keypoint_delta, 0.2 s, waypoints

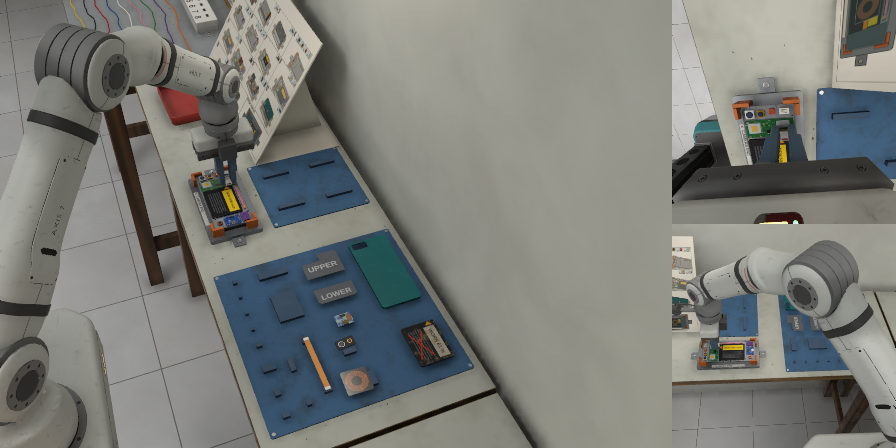R -202 929 1049, 0 100 -1, 93 1 38, 11. Camera 965, 1 71 70, 100 -2 0

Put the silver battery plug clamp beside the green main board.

R500502500504500502496500498
